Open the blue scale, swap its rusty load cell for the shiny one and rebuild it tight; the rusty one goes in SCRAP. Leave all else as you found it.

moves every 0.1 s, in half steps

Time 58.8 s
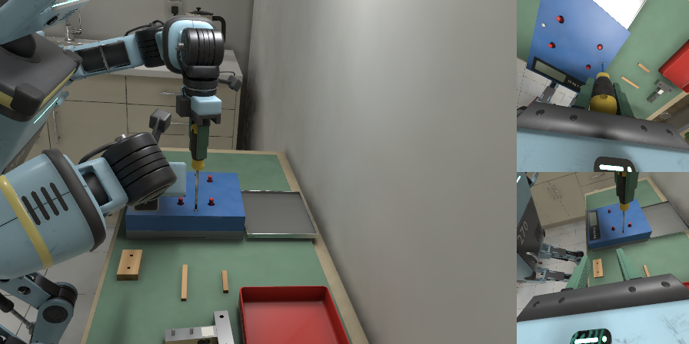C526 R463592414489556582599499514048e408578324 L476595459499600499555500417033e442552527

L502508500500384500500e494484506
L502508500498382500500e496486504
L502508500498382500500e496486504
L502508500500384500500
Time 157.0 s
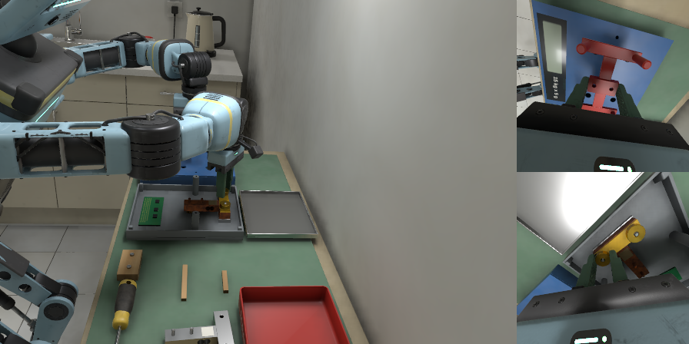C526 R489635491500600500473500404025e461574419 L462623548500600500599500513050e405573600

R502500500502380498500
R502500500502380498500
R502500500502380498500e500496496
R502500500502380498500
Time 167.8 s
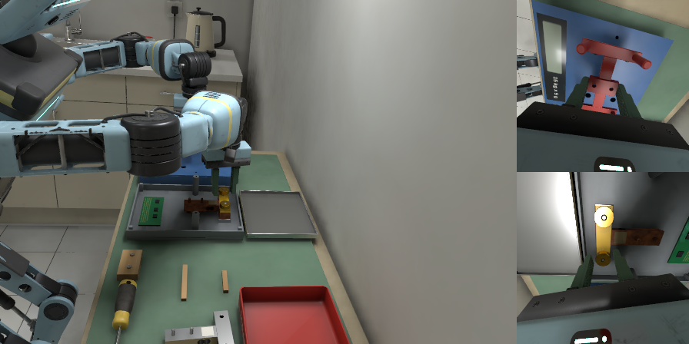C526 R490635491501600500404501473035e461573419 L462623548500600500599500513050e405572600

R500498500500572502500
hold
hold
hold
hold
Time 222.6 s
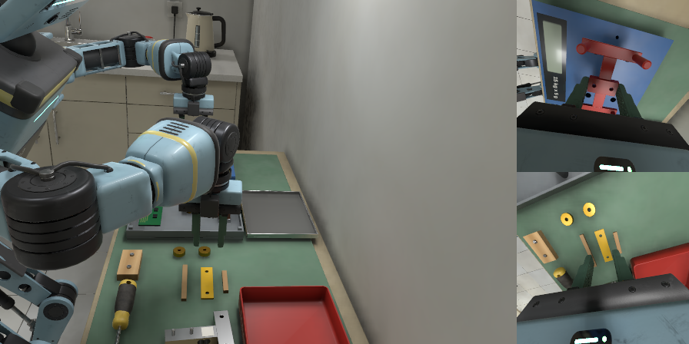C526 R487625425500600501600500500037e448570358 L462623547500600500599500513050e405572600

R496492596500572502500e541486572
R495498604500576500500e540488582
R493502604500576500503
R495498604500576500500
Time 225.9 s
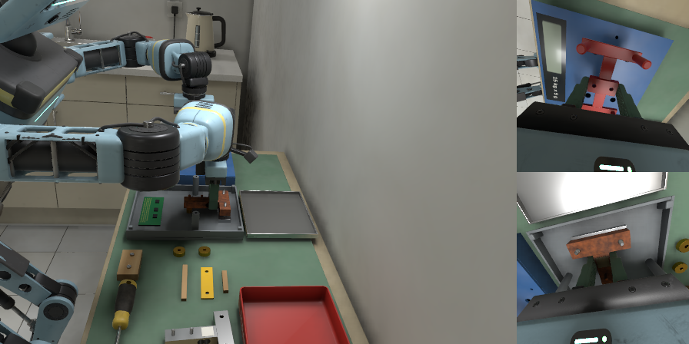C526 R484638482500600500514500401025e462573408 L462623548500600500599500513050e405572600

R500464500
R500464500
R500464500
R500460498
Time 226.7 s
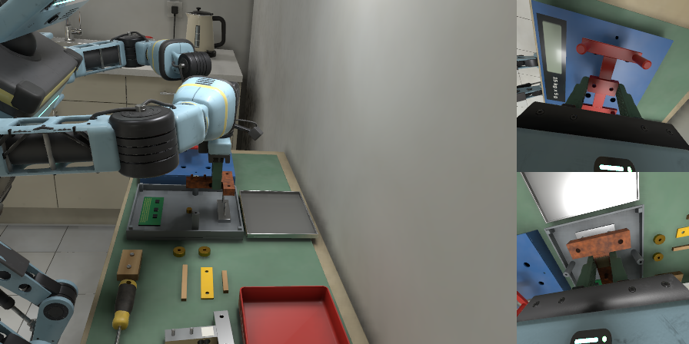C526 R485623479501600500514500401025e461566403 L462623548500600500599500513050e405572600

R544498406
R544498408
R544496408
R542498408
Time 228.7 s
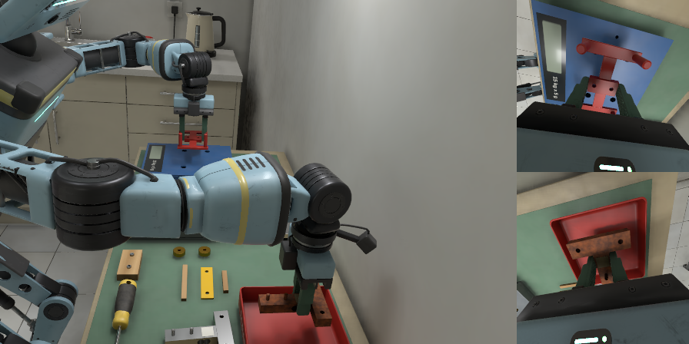C526 R529630390500600500514500401025e454573368 L462623547500600500599500513050e405572600

hold
hold
hold
R496516500
R492536498
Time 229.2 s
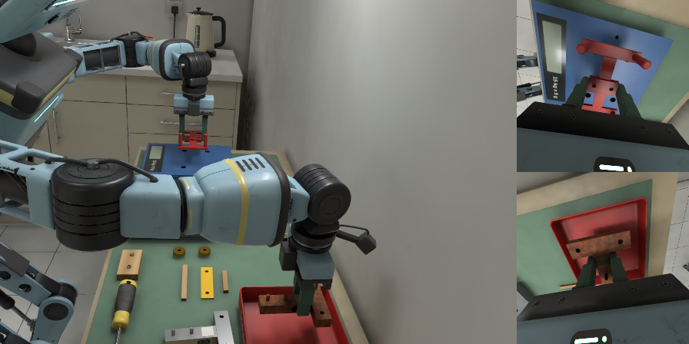C526 R529631390501600500514500401025e454573368 L462623548500600500599500513050e405572600

R494548496
R498548498
R500542500
R500530500
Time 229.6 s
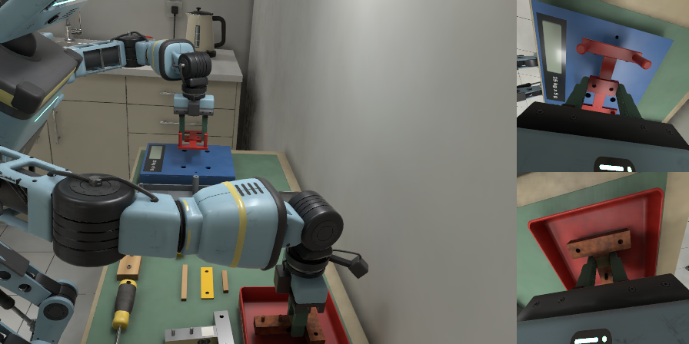C526 R528642389500600500514500401025e454578368 L462623547500600500599500513050e405572600

R500518500
R498514500
hold
hold
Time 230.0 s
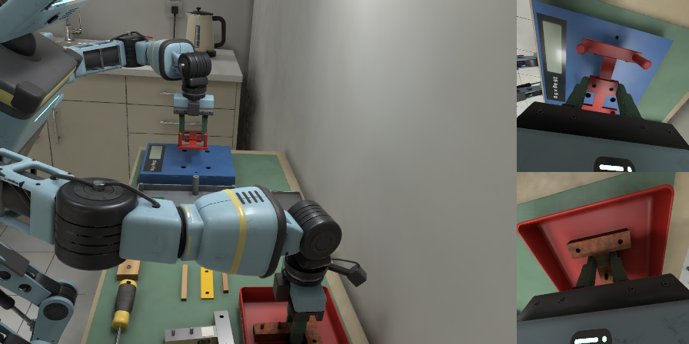C526 R528645389500600500514500401025e454580368 L462623548500600500599500513050e405572600

hold
R500496500500500500500
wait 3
R500500500500500500515
hold
hold
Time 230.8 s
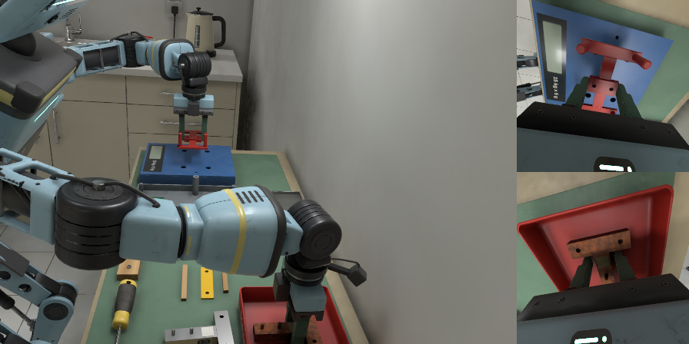C526 R528645389500600500514500401040e454580368 L462623548500600500599500513050e405572600

hold
R500494500
R498474500
R496452500
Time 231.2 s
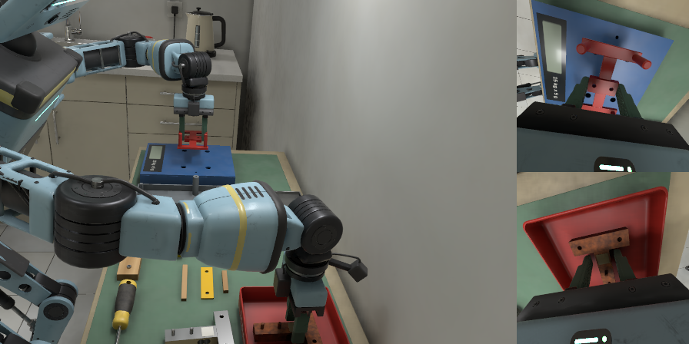C526 R528642389500600500514500401040e454579368 L462623548500600500599500513050e405572600

R490434500
R476434497502500500503
R450456492502498500500
R427482487500498500500
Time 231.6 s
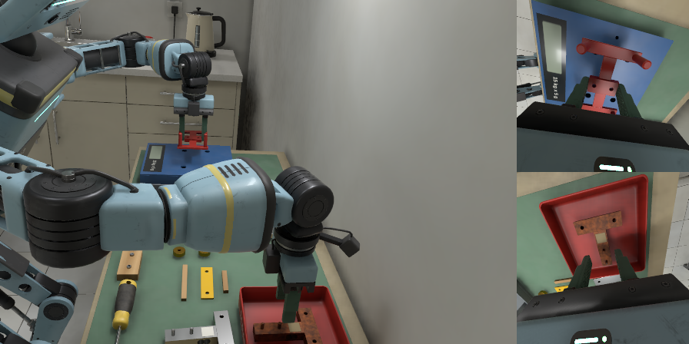C526 R520631388501600500515500401043e450573360 L462623548500600500599500513050e405572600

R411494486500496500500
R405498486500496502500
R403502486500496502500
R409506486500496502503
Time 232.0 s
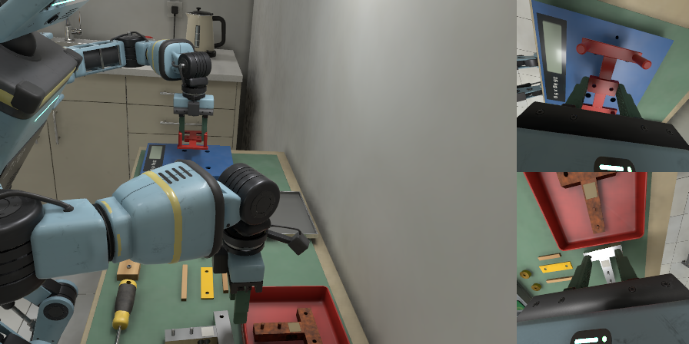C526 R500630385501600500518500402043e437573344 L462623548500600500599500513050e405572600

R422514488502496502500e446500453
R444516491
R472510497
hold
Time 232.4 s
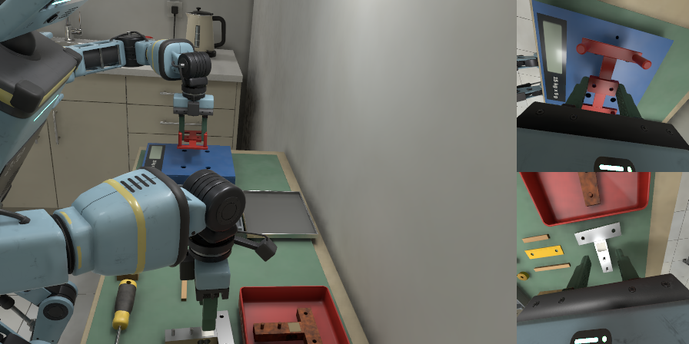C526 R490632383500600501519501402046e428574337 L462623548500600500599500513050e405572600

hold
R500500500
hold
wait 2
R502524502498498500500
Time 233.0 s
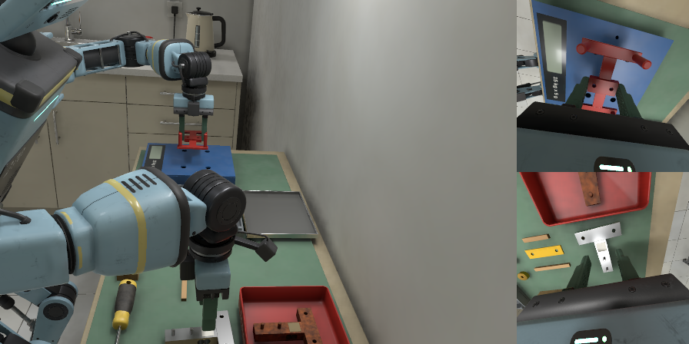C526 R490632383500600501519501402046e428574337 L462623548500600500599500513050e405572600

R504548504
R504552504498498500500
R502544502
R500536500
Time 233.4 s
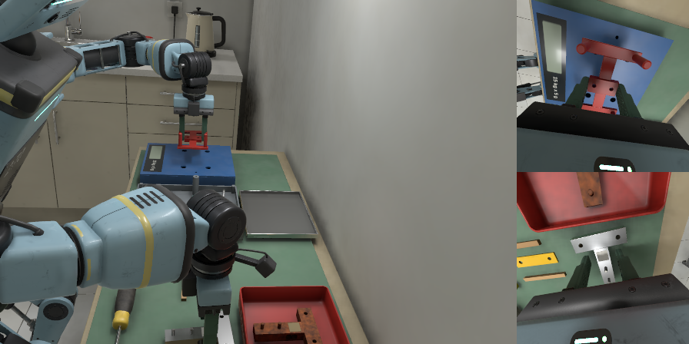C526 R491642384500600499520500402046e430577338 L462623548500600500599500513050e405572600

R500530500
R500518500
hold
hold
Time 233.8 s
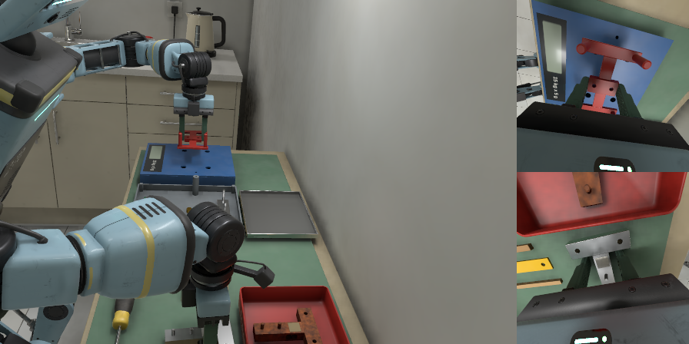C526 R491647384500600500520500402046e430578338 L462623548500600500599500513050e405572600

R500500500500500500460
R500500500500500500460
R500500500500500500463
hold
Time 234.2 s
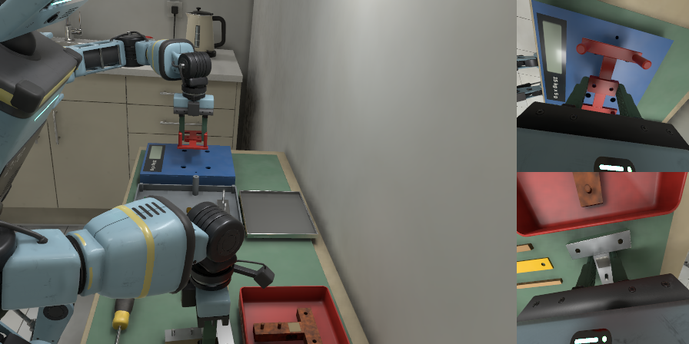C526 R491647384500600500520500402025e430578338 L462623548500600500599500513050e405572600

hold
hold
R500480500
R500458500
R500432502
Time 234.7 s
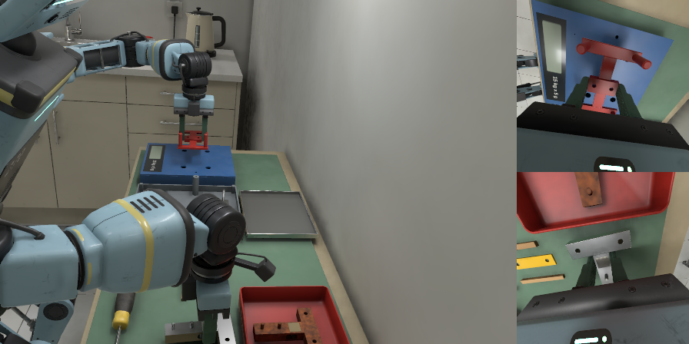C526 R491641384500600499520499402025e430577338 L462623547500600500599500513050e405572600

R500414502
R500412510e500468500
R497422522e510470508
R496444546e519478517
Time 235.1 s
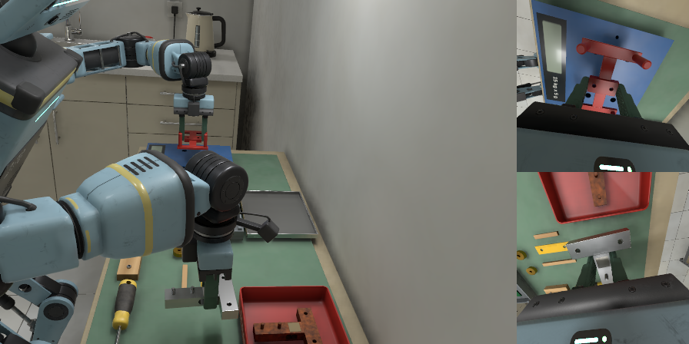C526 R491625387500600499520499402025e430572338 L462623547500600500599500513050e405572600

R495464570e533482528
R494482590500502500500
R493492602
R491496608500502500500
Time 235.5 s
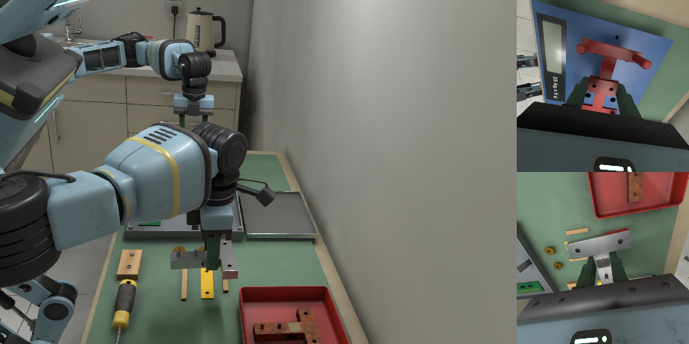C526 R490622404500600499519499402025e438569346 L462623548500600500599500513050e405572600

R491498606500502500500
R491496606
R491496604502502500500e545490566
R491496606502504500500e543486572
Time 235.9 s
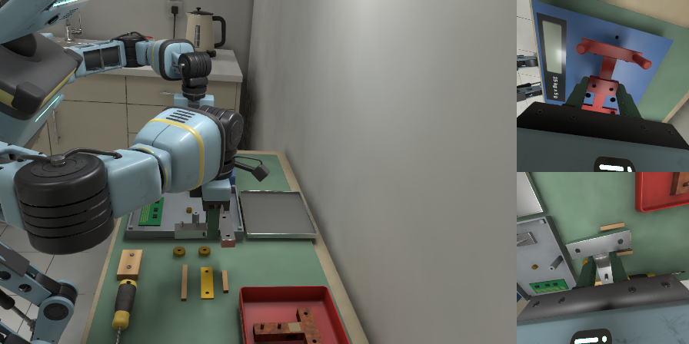C526 R487622430500600500517500402025e449568360 L462623548500600500599500513050e405572600

R493496606
R491496606500502500500
R491496604500502500500
R491496604500502500500
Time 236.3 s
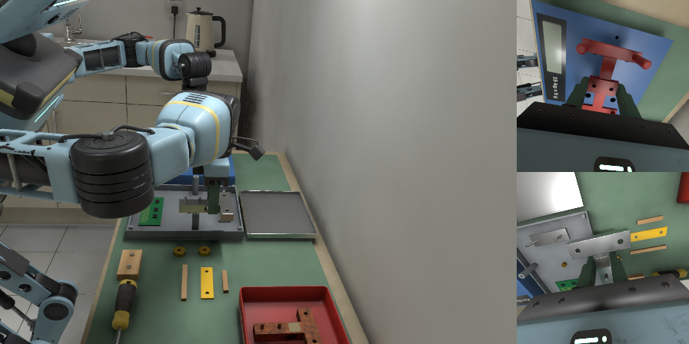C526 R485622453500600500515500401025e457567378 L462623548500600500599500513050e405572600

R491496606500502500500
R491496606
R491498602500502498500
R494506586
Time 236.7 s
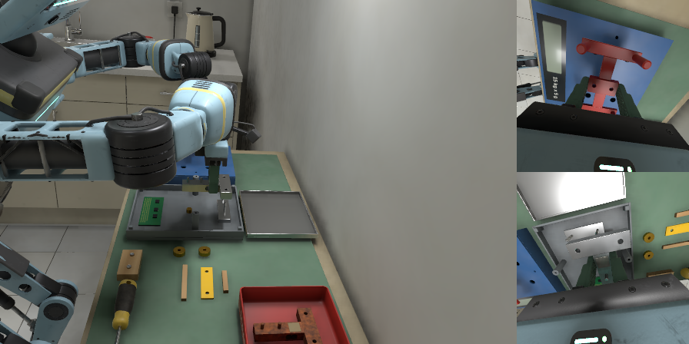C526 R483622475500600499514499401025e461567399 L462623548500600500599500513050e405572600

R495516566502502500500e503504566
R498528538e500512534
R499534514e501516514
R500524500
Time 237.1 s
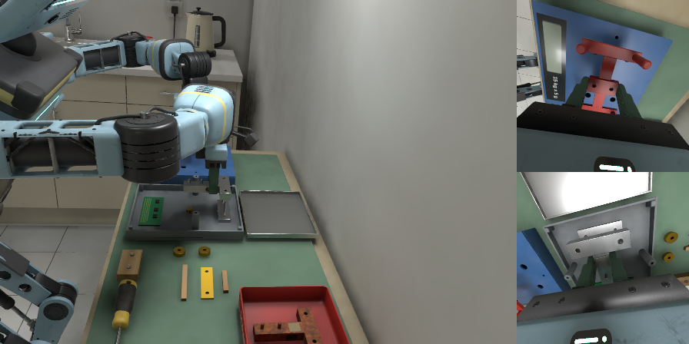C526 R483629482500600500513500401025e462569408 L462623548500600500599500512050e405572600

hold
hold
R500494500
hold
R502498500
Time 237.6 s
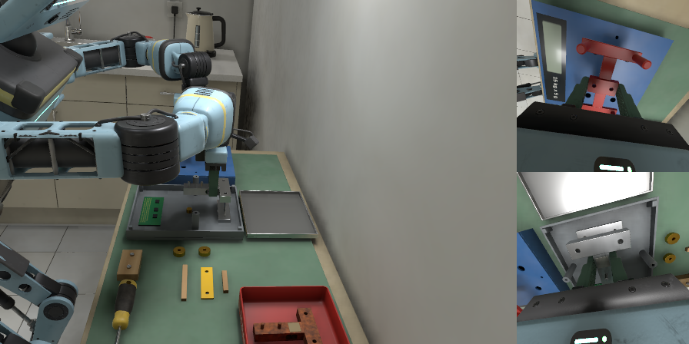C526 R483630482500600500513500401025e462570408 L462623548500600500599500513050e405572600

R504502500498502500500
R504506500
R502506500
R500508500
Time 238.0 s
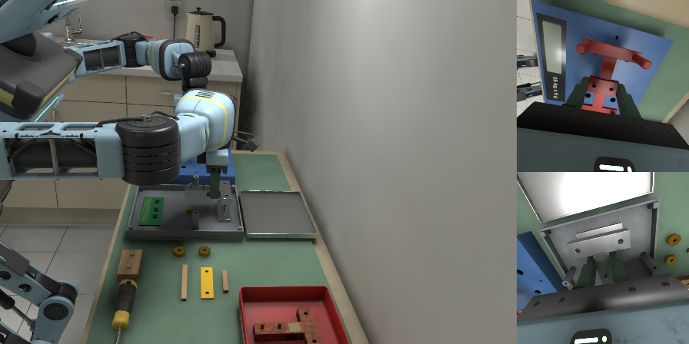C526 R484631482500600499512499401025e462571408 L462623548500600500599500513050e405572600

R500508500
R500508500
R500508500
R500508500
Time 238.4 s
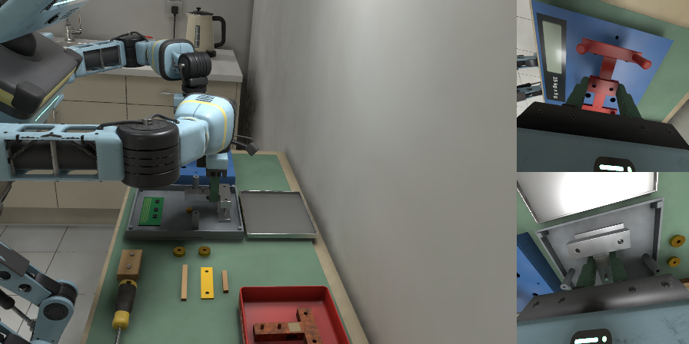C526 R484634482500600499513499401025e462572409 L462623548500600500599500513050e405572600

R500506498
R500506500
R500508500
R500508500
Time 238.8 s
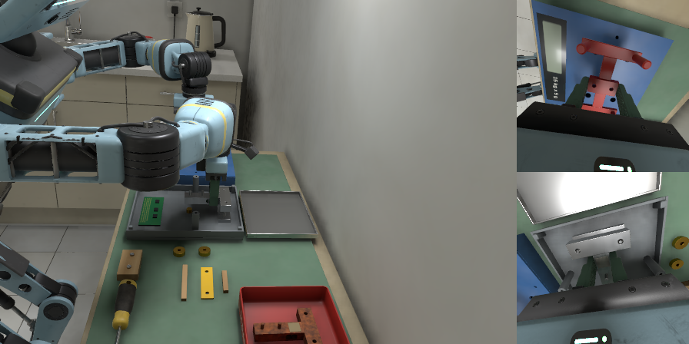C526 R484636482500600499513499401025e462574409 L462623548500600500599500513050e405572600

R500506500
R500506500
R500508500
R500508500
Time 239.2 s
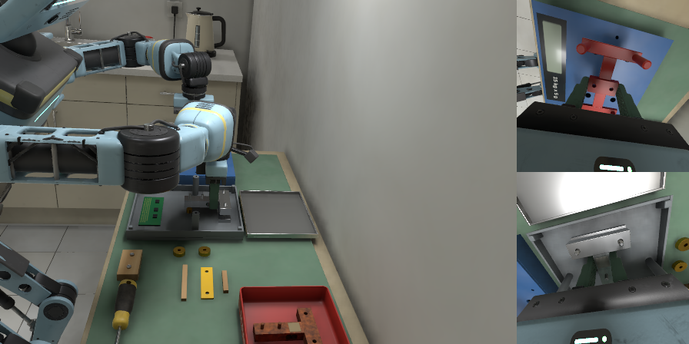C526 R484639482500600499513499401025e462575409 L462623548500600500599500513050e405572600

R500508500
R500506500
R500506500
R500506500
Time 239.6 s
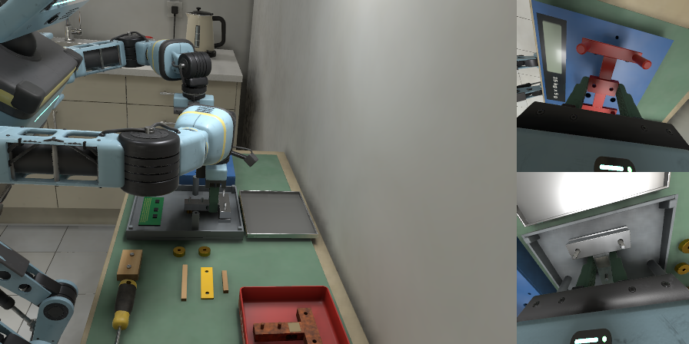C526 R484641482500600499513499401025e462576409 L462623548500600500599500513050e405572600

R500508500
R500496500
hold
hold
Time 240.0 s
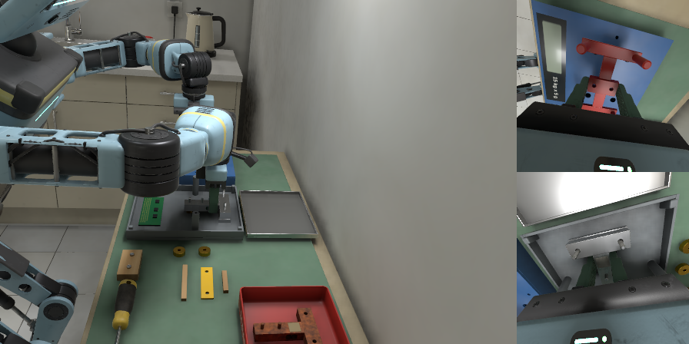C526 R484641482500600499513499401025e462576409 L462623548500600500599500513050e405572600

hold
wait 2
R500500500500500500517
hold
hold
